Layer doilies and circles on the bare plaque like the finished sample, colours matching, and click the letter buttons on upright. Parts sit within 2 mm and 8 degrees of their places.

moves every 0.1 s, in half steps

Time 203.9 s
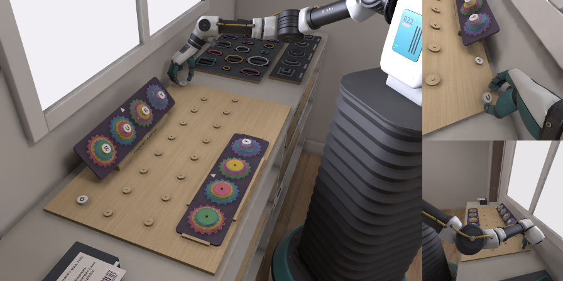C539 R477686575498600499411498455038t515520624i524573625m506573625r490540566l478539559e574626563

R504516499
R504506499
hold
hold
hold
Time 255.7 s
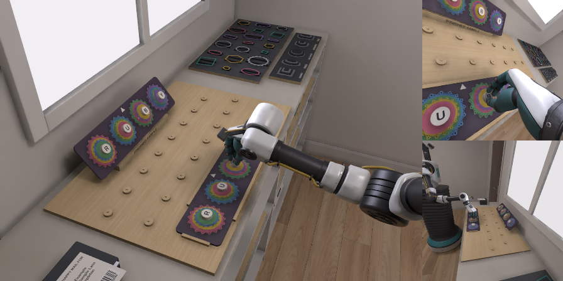C539 R520681451499600501463499593008t515535624i524559626m506557624r490540566l479539559e592644376

R503536496
R503536496i499499500
R503532494t500501500m500502503
R503516494m500503503
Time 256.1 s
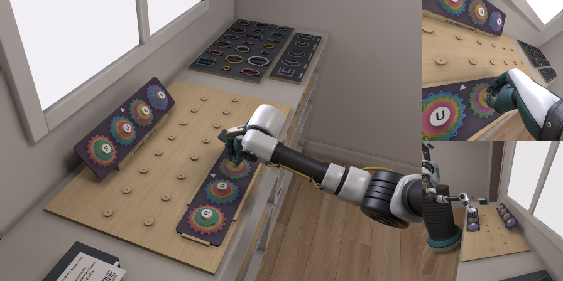C539 R520682451498600502463498593008t515534624i523558626m506557624r490540566l479539559e591644376

R503498494
R503482494m500504503
R501470494t500501500
R501470496
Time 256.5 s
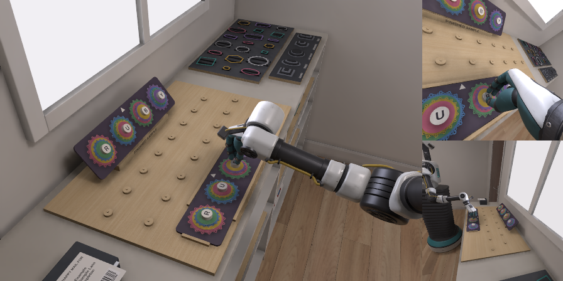C539 R521680451500600500463500593009t515535624i523558626m506560627r490540566l479539559e592643377

Rm500499499
hold
Rm500498499
hold
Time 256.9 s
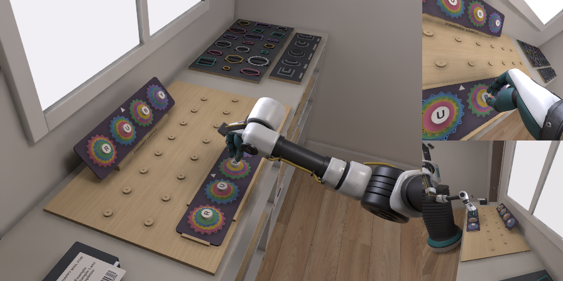C539 R521678451499600500463500593008t515536625i523558626m506559626r490540566l479539559e593643377

R506494513
R517490537
R531488569
R543494595
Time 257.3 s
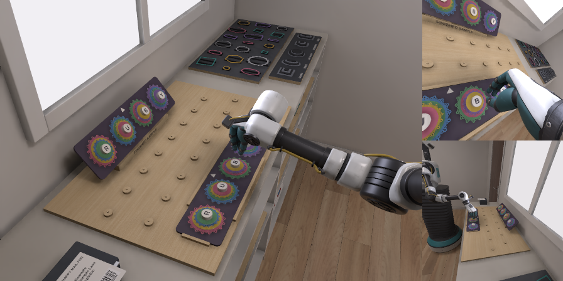C539 R524677460500600500463500593007t515536625i523558626m506558626r490540566l479539559e593640380

R546500602
R538508584
R525514552
R511518522
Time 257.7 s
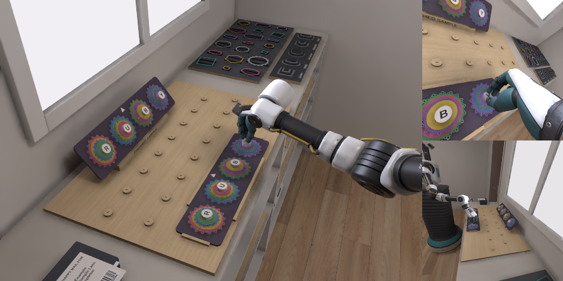C539 R531679475499600499463500593007t515536625i523558626m506558626r490540566l479539559e588633386

R503522505
R501524496
R503526496i501501500
R503534494m500502500
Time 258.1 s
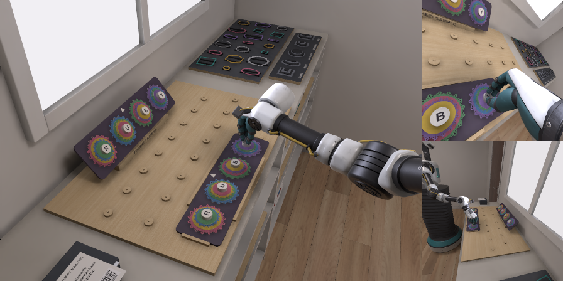C539 R531681475499600501463498593007t515535625i523556625m506557625r490540566l479539559e586633385

R503538494i501503501m500502501
R503538494m500503501
R503526494i501504501
R503510494m501504502
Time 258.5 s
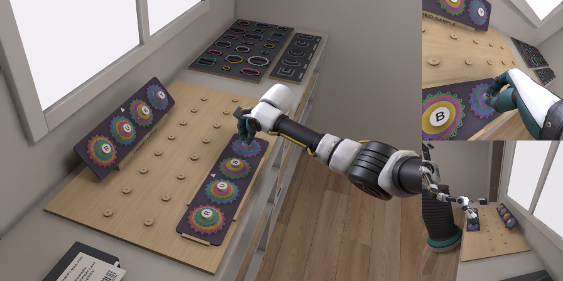C539 R531681475498600502463498593007t515535625i523556624m506557624r490540566l479539559e585633385

R501492494i501505501
R501476494i501505502
R501470494
R499472494i500499500m499500500
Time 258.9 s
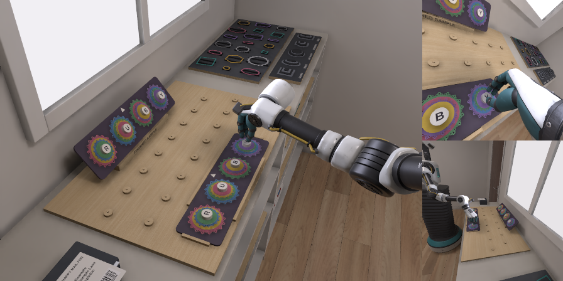C539 R531679476499600500463500593010t515536625i524561626m507560626r490540566l479539559e588633386

Rm499499499
Ri499497499m500498499
hold
R503494496t500494500i500505500m500505500
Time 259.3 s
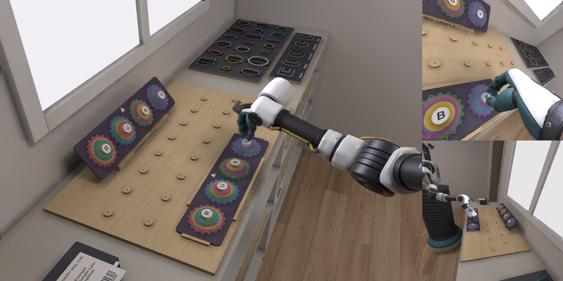C539 R531678475499600500463500593008t515535625i524558625m507559625r490540566l479539559e588633386

R505468497t500482500i500518500m500518500
R509438495t500480500i500520500m500520500
R515414492
R522410487
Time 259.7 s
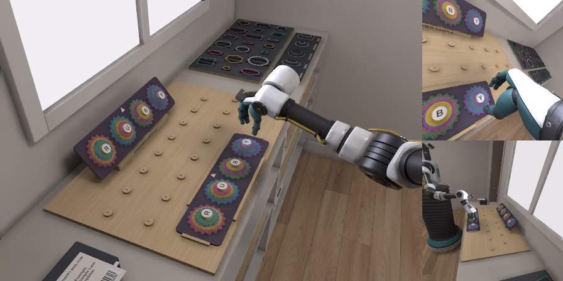C539 R533667474499600500463499593048t515516625i524579625m507579625r490540566l479539559e592630389

R526416486
R528426486
R524444487
R516460490
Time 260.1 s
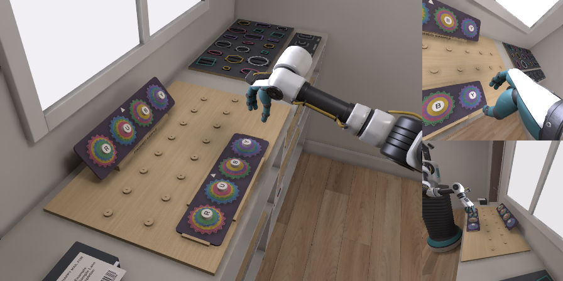C539 R537654472499600500463499593050t515515625i524579625m507579625r490540566l479539559e603623393

R507478493
R503490496
hold
hold
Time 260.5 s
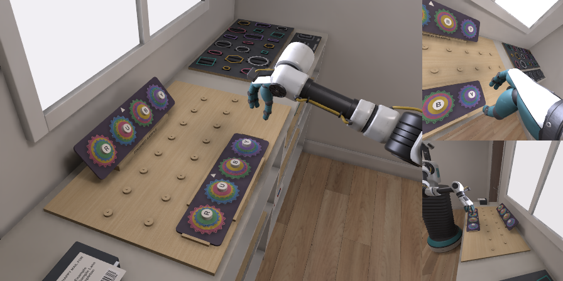C539 R538653472499600500463500593050t515515625i524579625m507579625r490540566l479539559e606620394

hold
hold
hold
hold
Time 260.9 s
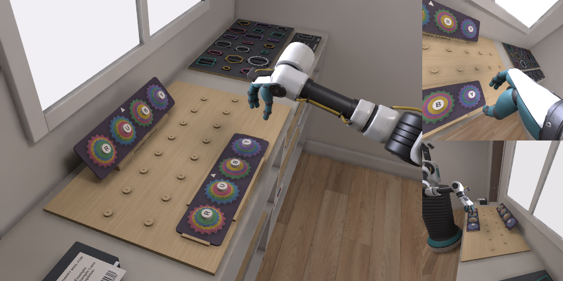C539 R538653472499600500463500593050t515515625i524579625m507579625r490540566l479539559e605620394

hold
hold
hold
hold
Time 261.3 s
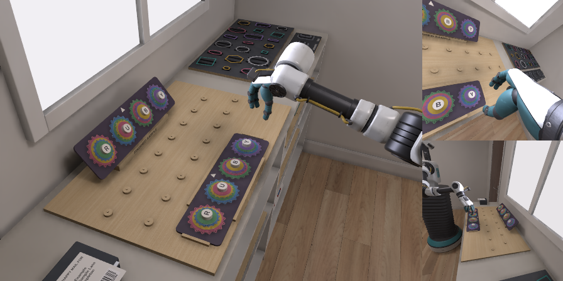C539 R538653472499600500463500593050t515515625i524579625m507579625r490540566l479539559e605620394

done
